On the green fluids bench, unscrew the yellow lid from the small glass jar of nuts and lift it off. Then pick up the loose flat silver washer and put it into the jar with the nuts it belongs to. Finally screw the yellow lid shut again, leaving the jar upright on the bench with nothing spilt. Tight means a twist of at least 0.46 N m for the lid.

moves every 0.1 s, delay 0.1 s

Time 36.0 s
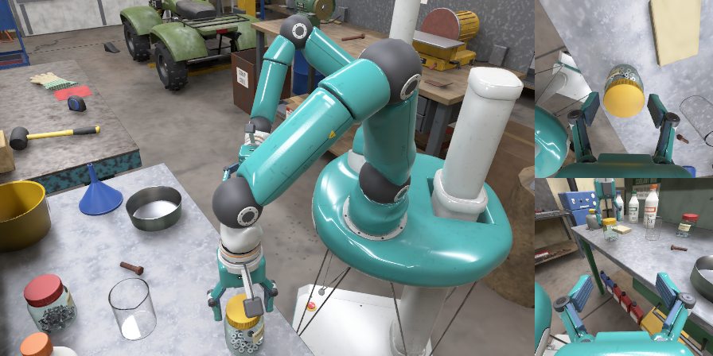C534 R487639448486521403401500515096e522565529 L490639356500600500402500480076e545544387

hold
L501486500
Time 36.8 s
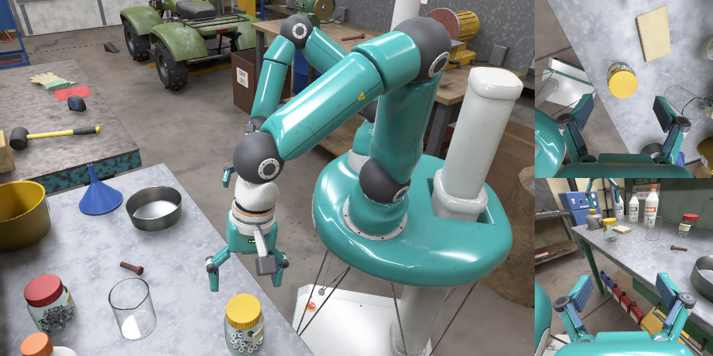C534 R488639448486521403401500514096e522565529 L492621358486598487403484481096e560537396

L505484504495500506500
L504490503
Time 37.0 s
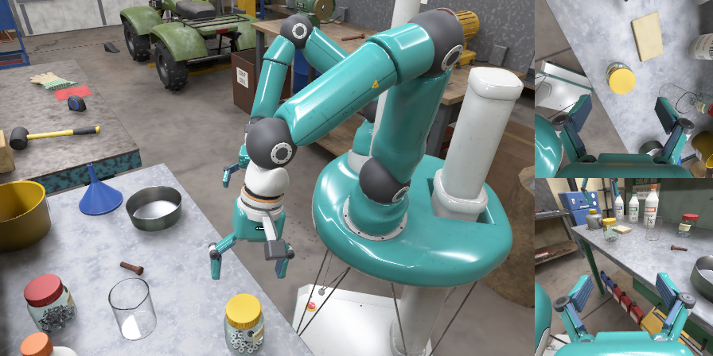C534 R487639448486521403401500514096e522565529 L493618359481597483404478482096e564536399

hold
hold
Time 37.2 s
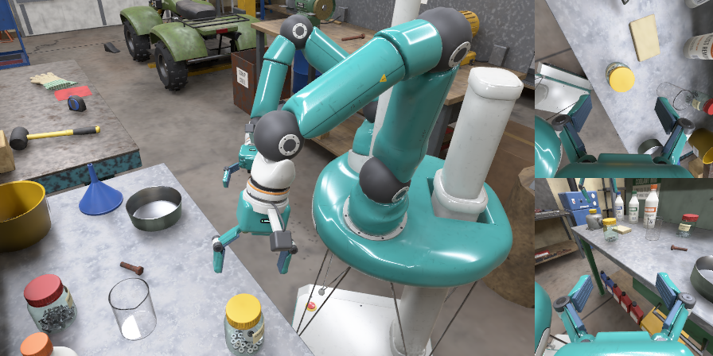C534 R488639448486521403401500514096e522565529 L494617359481597483404477482096e565536399

hold
hold
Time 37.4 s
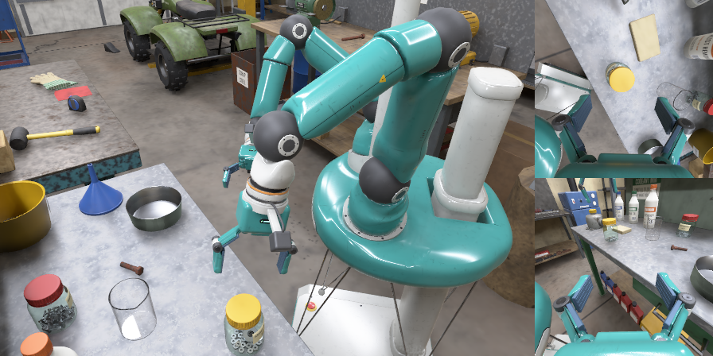C534 R487639448486521403401500515096e522565529 L493617359481597483404478482096e565536399

hold
hold
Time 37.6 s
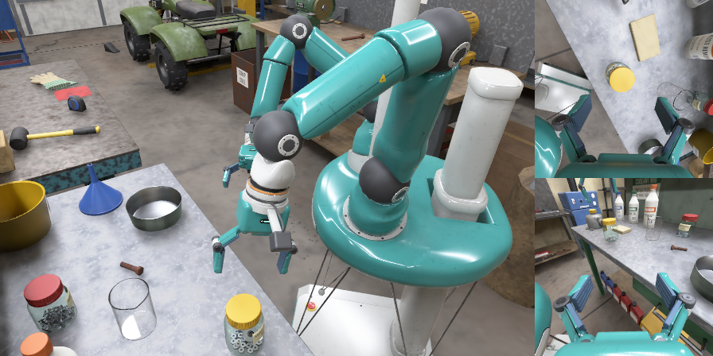C534 R488639448486521403401500515096e522565529 L494617359481597483404478482096e565536399

hold
hold
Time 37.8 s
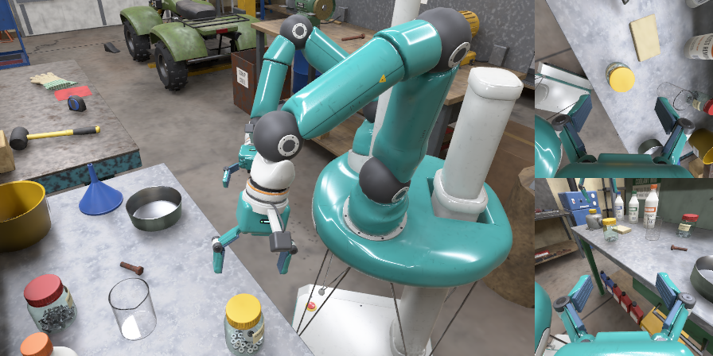C534 R487639448486521403401500515096e522565529 L494617359481597483404478482096e565536399

hold
hold
hold
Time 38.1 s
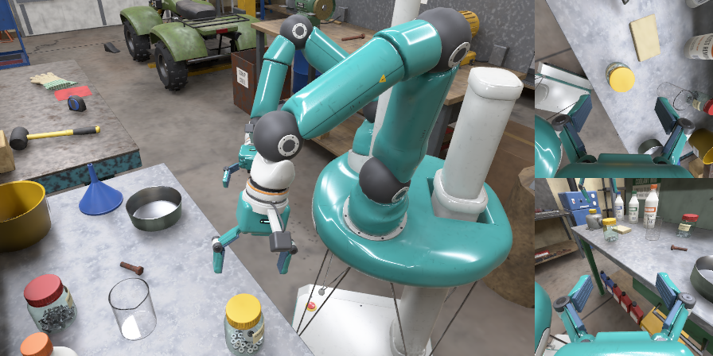C534 R487639448486521403401500515096e522565529 L494617359481597483404478482096e565536399

hold
hold
